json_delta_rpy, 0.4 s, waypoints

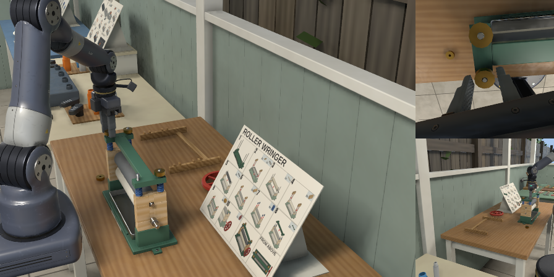R 336 295 231, 0 0 -100, 22 -98 0, 38. Base. Camera 14 -1270 898, 35 84 -41, 92 -39 -1

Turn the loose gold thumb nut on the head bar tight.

{"arm": {"position": {"x": -0.1, "y": 0.0, "z": -0.2}, "rotation": {"roll": -0.1, "pitch": 0.0, "yaw": -1.0}, "grip": 0.00}, "base": {"forward": 0.0, "left": -0.1, "turn_left": 0.0}}
